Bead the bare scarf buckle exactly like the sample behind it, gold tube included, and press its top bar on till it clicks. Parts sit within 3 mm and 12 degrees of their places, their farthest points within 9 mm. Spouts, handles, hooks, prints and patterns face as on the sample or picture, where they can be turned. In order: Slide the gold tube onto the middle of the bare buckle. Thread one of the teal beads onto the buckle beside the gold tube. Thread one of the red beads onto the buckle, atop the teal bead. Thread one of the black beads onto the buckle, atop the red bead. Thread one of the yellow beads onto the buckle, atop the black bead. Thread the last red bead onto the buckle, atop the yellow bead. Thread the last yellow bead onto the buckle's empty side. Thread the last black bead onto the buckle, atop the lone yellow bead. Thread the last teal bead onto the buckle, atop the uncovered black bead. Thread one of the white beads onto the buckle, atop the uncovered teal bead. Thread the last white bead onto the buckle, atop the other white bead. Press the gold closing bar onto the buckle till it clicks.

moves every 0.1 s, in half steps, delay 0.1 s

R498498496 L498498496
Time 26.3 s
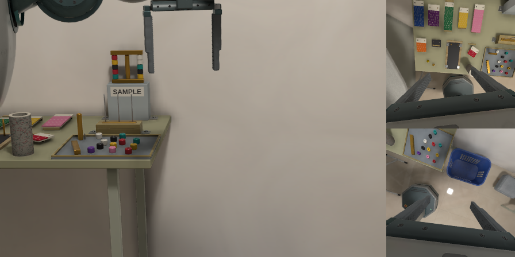C514 R492552593500600500599500516128e549471532 L357546648500600500599500516128e297491588

B500500497
B500500489
B500500477
B500500466
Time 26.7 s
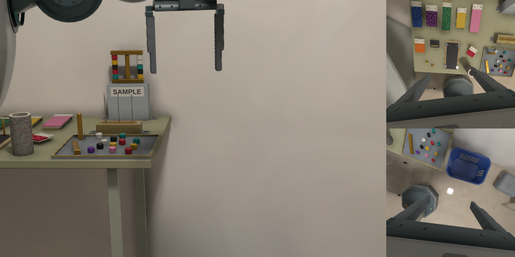C514 R494552591500600500599500514128e550471530 L361546648500600500599500514128e298491589

B500500456
B500500447
B500500439
B500500432
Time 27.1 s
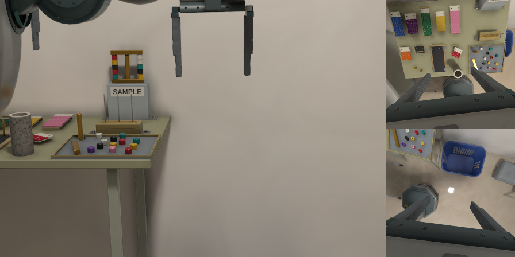C514 R509552576500600500600500499128e555471509 L386546651500600500600500499128e314491601

B500500427
B500500424
B500500423
B500500423
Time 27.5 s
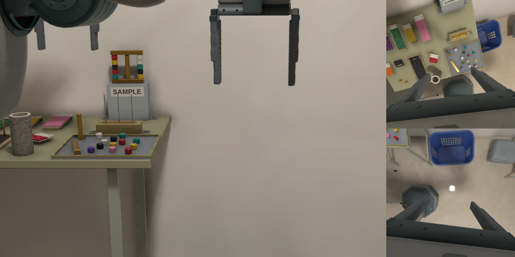C514 R528552547500600500597500477128e558471473 L424546649500600500597500477128e342491615

B500500424
B500500427
B500500433
B500500440
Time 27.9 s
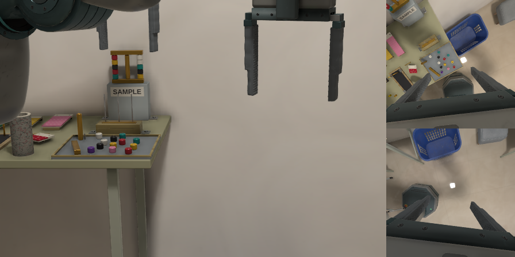C514 R540552515499600500590500456128e552471436 L462546637500600500590500456128e375491623

B500500448
B500500457
B500500467
B500500478
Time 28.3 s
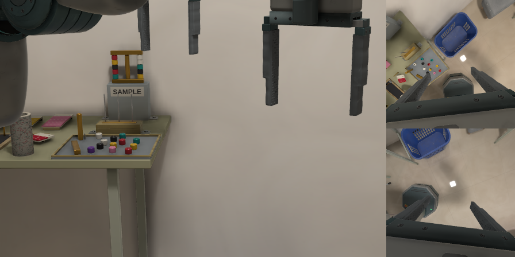C514 R543552493500600500582500443128e543471411 L485546625500600500582500443128e398491625

B500500489
hold
hold
hold
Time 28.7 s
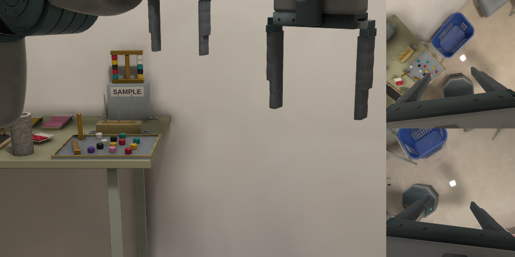C514 R544552488500600500580500440128e539471404 L489546623500600500580500440128e404491624

hold
L480508509500508500492
L461518521500518500478
L438532536500530500500
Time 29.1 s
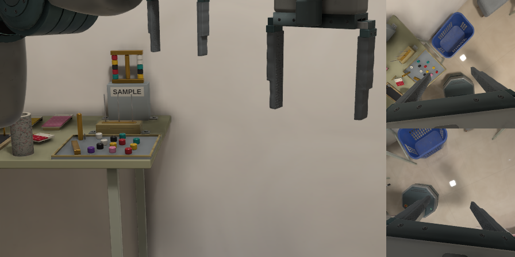C514 R544552488500600500580500440128e539471404 L487547624500600500579500438113e404491625

L423542546500540500486
L413548549500544500500
L412548552500546500486
L411548550500546500500e417528527
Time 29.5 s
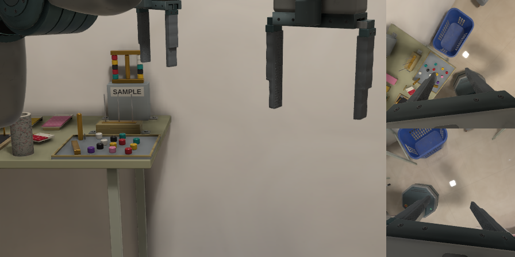C514 R544552489500600500580500440128e540471404 L474555632500600500562500421079e391496630

L412546552500546500486e417522522
L411548550500544500500
L411548550500544500487
L412548552500544500500
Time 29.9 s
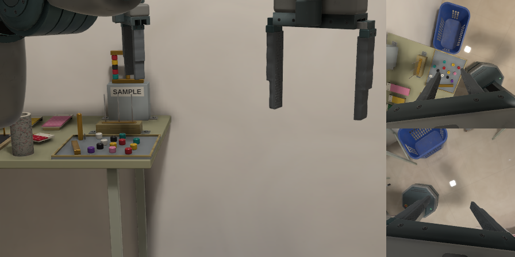C514 R544552488500600500580500440128e539472404 L459564641500600500537500407051e375501635

L412548552500546500486
L412548552500546500500
L411548550500544500490
L413554549500540500500
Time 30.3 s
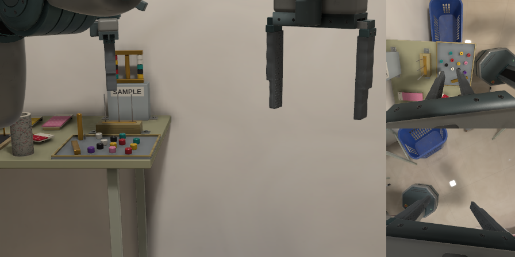C514 R544552489500600500580500440128e539472404 L443573650500600500509500400027e360507636

L418560546500534500500e440520498
L434558538500522500500e458520498
L453550527
L474532514
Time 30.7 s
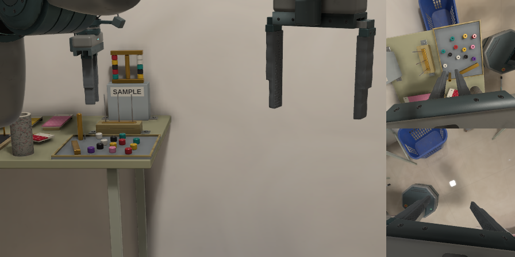C514 R544552489500600500580500440128e540472404 L430583658500600500490500400027e348511636

hold
hold
L497498499
hold
hold
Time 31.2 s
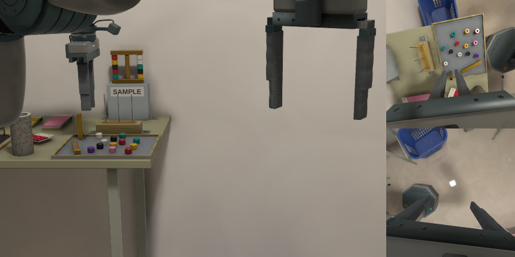C514 R544552489500600500580500440128e540471404 L428586659500600500490500400027e346513636

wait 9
L484496500500498500500
L471496502
L462494505500496500500
L463496507500496500500
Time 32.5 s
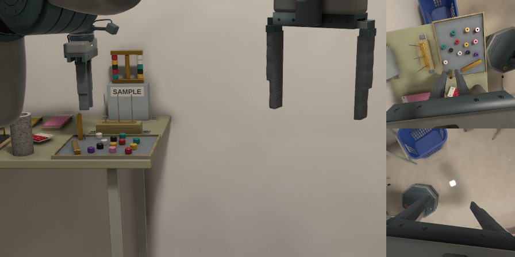C514 R544552489500600500580500440128e540471404 L426586659500600500491500400027e344512635

L472498504500496500500
L487498500
hold
hold
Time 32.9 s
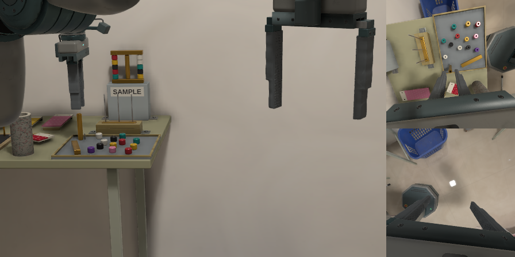C514 R544552489500600500580500440128e540471404 L421586660500600500493500400027e339512635

hold
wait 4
L500510500
L500522500
L497538499
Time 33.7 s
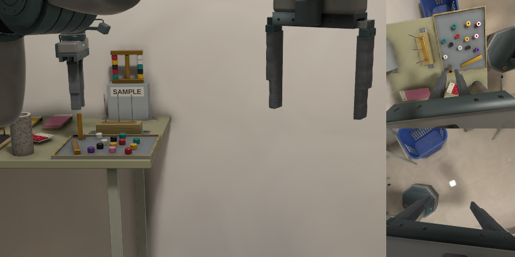C514 R544552489500600500580500440128e540471404 L421586660500600500493500400027e339512635

L497544499
L497540499
L499528498
L499514498
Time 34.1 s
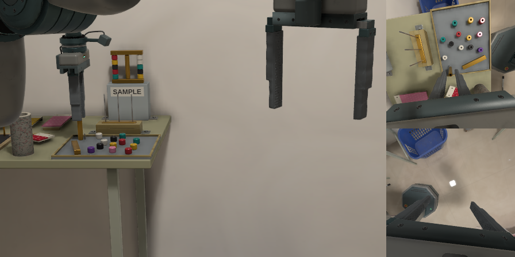C514 R544552489500600500580500440128e540471404 L421594660500600500493500400027e340516635

hold
hold
hold
L497498499500500500482
hold
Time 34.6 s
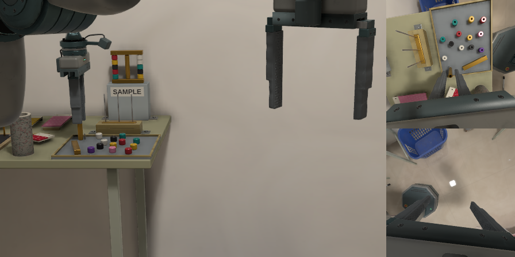C514 R544552489500600500580500440128e540471404 L421595660500600500493500400027e340517635

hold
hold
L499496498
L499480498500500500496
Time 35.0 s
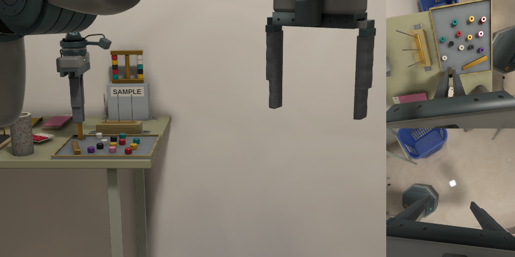C514 R544552489500600500580500440128e540471404 L421595660500600500493500400012e340517635

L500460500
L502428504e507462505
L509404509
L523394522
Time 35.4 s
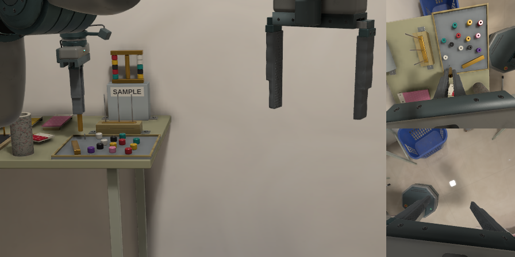C514 R544552489500600500580500440128e540471404 L421587661500600500493500400013e340514635

L540396535
L555406548
L564416556
L573440563
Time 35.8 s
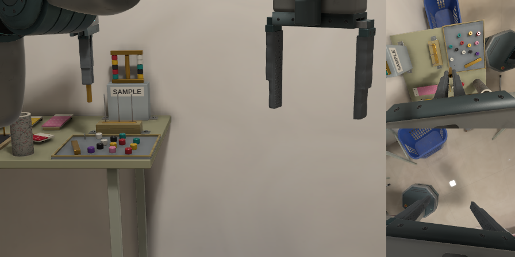C514 R544552489500600500580500440128e540471404 L429569668500600499493499400012e348506636

L576462566
L565482558
L549494544
L525498525
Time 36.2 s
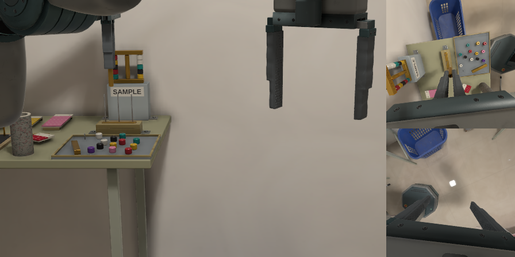C514 R544552489500600500580500440128e540471404 L442563679500600499493499400012e367502636

L510500510
hold
hold
hold
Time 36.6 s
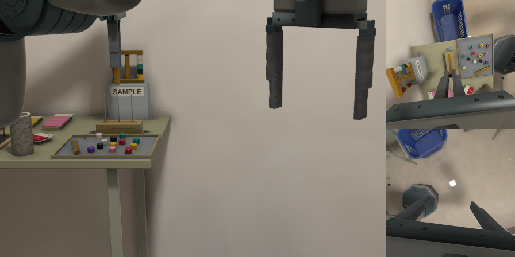C514 R544552489500600500580500440128e539472404 L444563681500600500493500400012e372502635

hold
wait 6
L496512500e504498498
L496526500e504508500
L497534499
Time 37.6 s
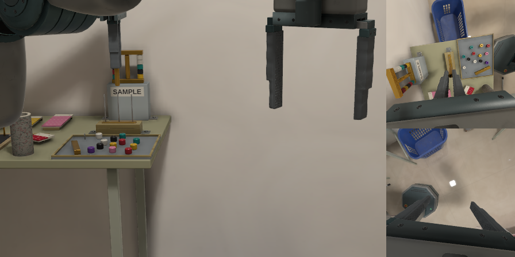C514 R544552489500600500580500440128e539472404 L444563681500600500493500400012e372502635

L499536498
L497550499
L497564499
L497578499
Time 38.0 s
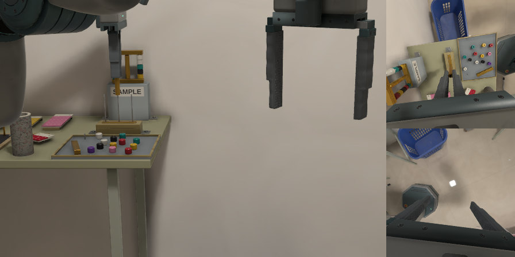C514 R544552489500600500580500440128e540471404 L444571681500600500493500400012e372505635

L497586499
L497572499
L497550499
L497524499
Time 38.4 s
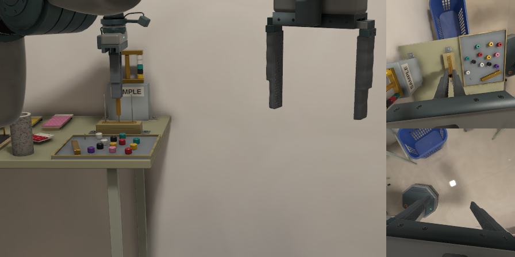C514 R544552489500600500580500440128e540472404 L444585681500600499493499400012e373513635

hold
hold
hold
L496500497500500500510
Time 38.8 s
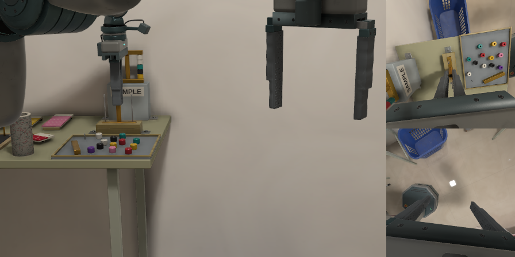C514 R544552488500600500580500440128e540472404 L444588681500600500493500400012e373515635

hold
L497496499
L497480499
L498460496500500500505e503476501
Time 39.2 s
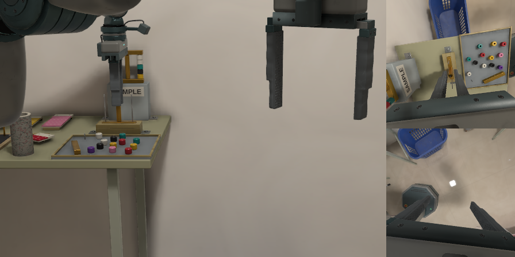C514 R544552489500600500580500440128e540471404 L444588681500600500493500400022e372515635

L498436488e495462503
L497424477
L495440466
L494468460
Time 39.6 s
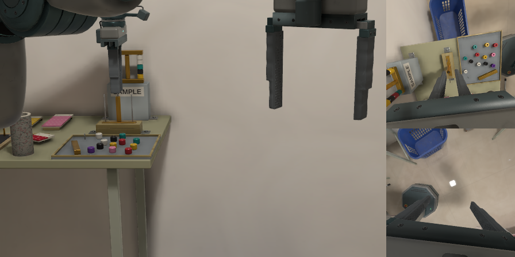C514 R544552489500600500580500440128e539472404 L444578679500600500493500400027e371509635

L500500445
L511520433
L526544422
L540562422
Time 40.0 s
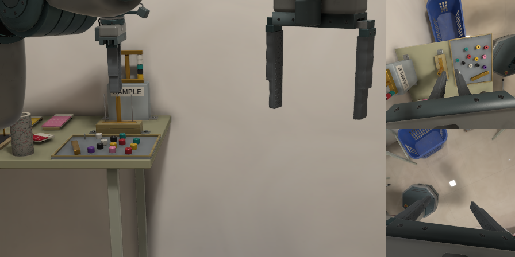C514 R544552489500600500580500440128e539472404 L445578669500600500493500400027e367508636

L549576422
L550578425e540540490
L547576431
L537570442
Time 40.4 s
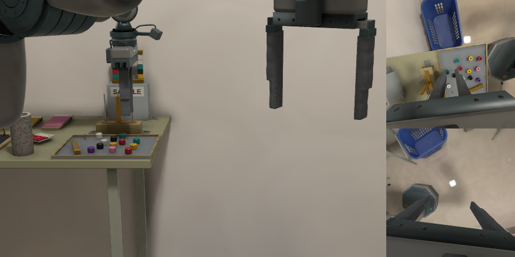C514 R544552489500600500580500440128e539472404 L454591655499600500493500400027e371515635

L524564460
L511556478
L502546492
L499536498
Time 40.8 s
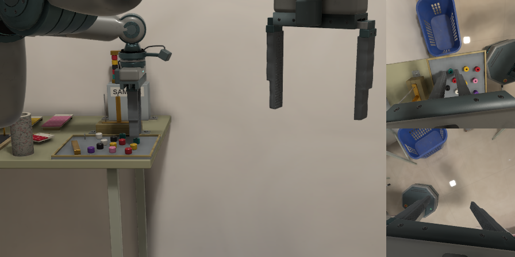C514 R544552488500600500580500440128e539472404 L459603649499600500493500400027e376522633

L497520499
hold
hold
hold
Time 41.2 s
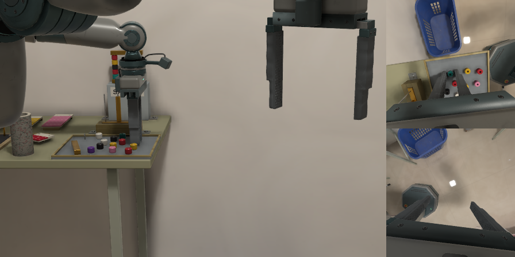C514 R544552488500600500580500440128e539472404 L459606648500600500493500400027e376525633

hold
hold
L498498501500500500484
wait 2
L497498499
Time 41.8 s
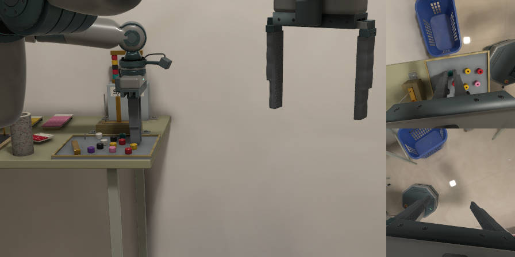C514 R544552489500600500580500440128e539472404 L459606649500600500493500400016e376525633

L497488499500500500494
L497468499
L491440509
L481414524e482454509
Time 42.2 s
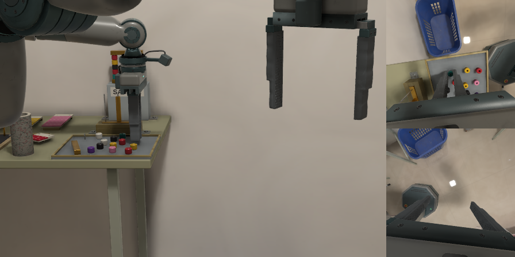C514 R544552489500600500580500440128e539472404 L459603649499600500493500400016e376524633

L465404544e473444512
L450408563
L440420578
L436426587
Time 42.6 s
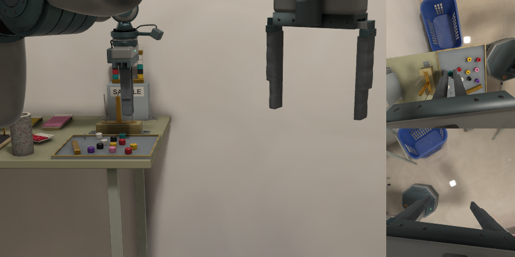C514 R544552488500600500580500440128e539472404 L453587657500600500493500400016e371515635

L431438592
L429454595
L434472588e480482502
L446488572
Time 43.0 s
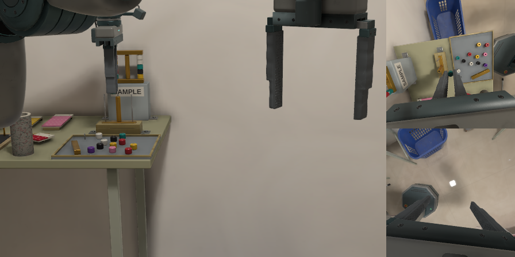C514 R544552489500600500580500440128e539472404 L441577674500600499493499400016e365509636

L464496547
L481500524502500499500
hold
hold
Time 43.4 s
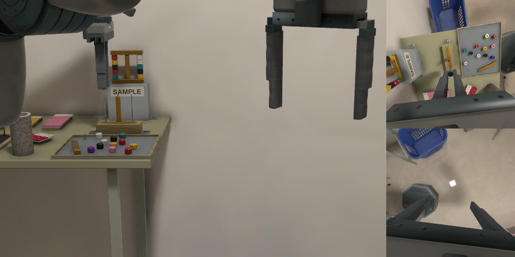C514 R544552489500600500580500440128e539472404 L435577682500600500493500400016e363508636

hold
L497510499
L496524497
L496542497
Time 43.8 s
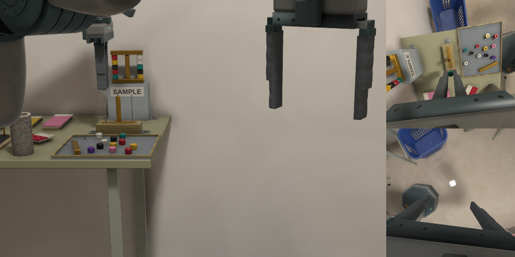C514 R544552489500600500580500440128e540472404 L435578682500600500493500400016e362508636

L497556499
L497578499
L499592498
L499584498e512540493
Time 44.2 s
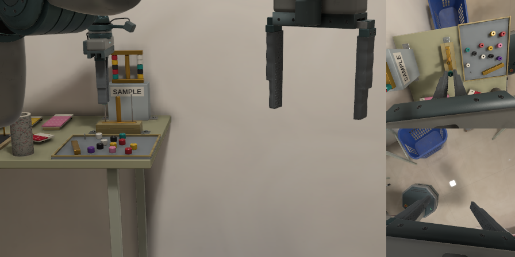C514 R544552489500600500580500440128e540471404 L435589682500600499493499400016e363513636

L497560499
L497530499
hold
hold
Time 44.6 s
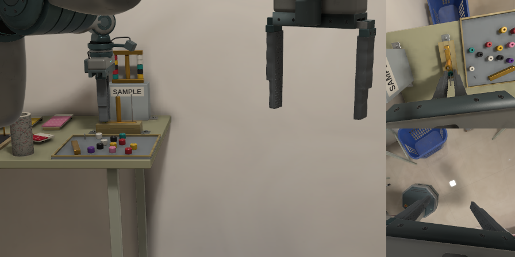C514 R544552489500600500580500440128e540471404 L435600682500600500493500400016e364519635

hold
L499500498500500500510
hold
hold
L497498499
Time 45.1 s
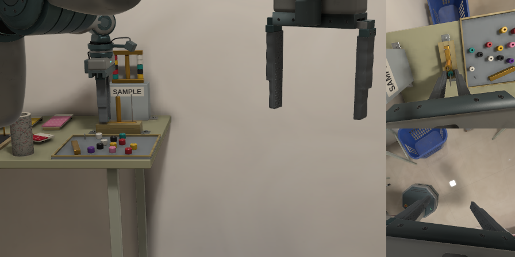C514 R544552489500600500580500440128e540471404 L435600682500600500493500400026e364519635

L488494499
L470486500
L457480491
L451478476
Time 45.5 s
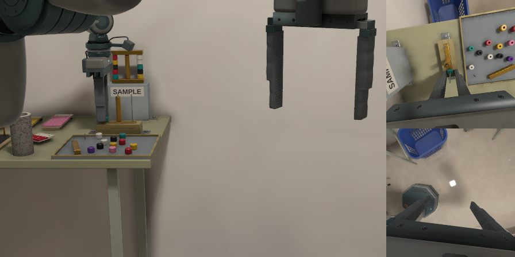C514 R544552489500600500580500440128e540471404 L432599682500600500493500400026e362519635

L462484459500502500500
L480490447500504500500
L508498434500506500500
L539502420498510501500e513502500
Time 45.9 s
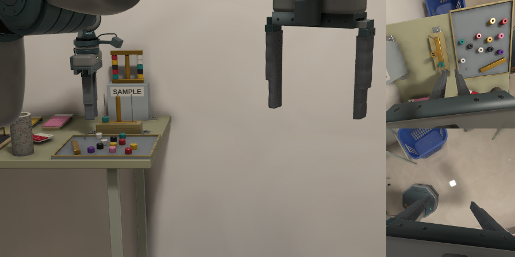C514 R543552489500600500580500440128e540472404 L427596674500600501492501400026e352518636

L564504409498514501500e538504500
L579506403498516501500e556506499
L583506405499516498500e565508499
L581508411499516498500
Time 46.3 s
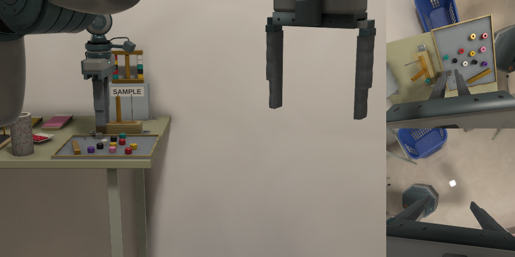C514 R544552489500600500580500440128e540471404 L438597659499600500483500401026e356518636

L567516430499514498500
L542532455
L518540479
L504542491
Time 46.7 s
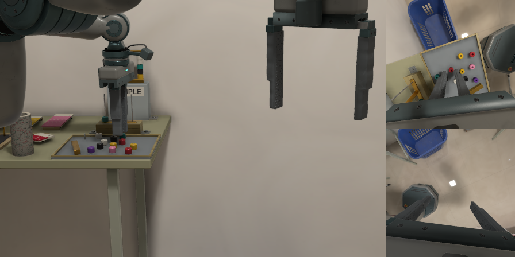C514 R544552488500600500580500440128e540471404 L450601647500600500476500403026e366521635

L499530498
L497516499
hold
hold
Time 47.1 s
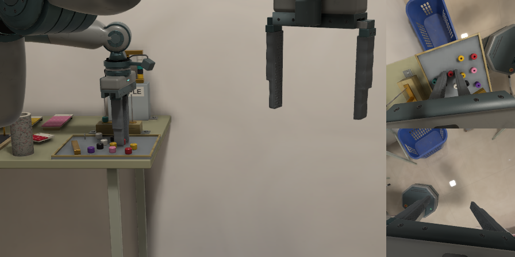C514 R544552489500600500580500440128e540471404 L450607647500600500476500403026e367524634

hold
L497498499500500500485
hold
hold
hold
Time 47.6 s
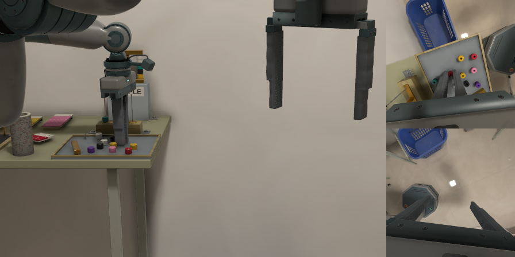C514 R544552489500600500580500440128e540471404 L450607647500600500476500403016e367524634

L498488501500500500494
L498470501
L493444508
L486418521500496500500
L478406544500492500500e484448509
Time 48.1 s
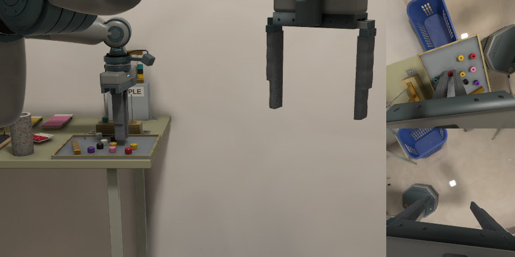C514 R544552489500600500580500440128e540471404 L450602647500600500476500403016e366522634

L470408566500488500500
L463418583500484500500
L458426591500484500500
L455438597500484500500
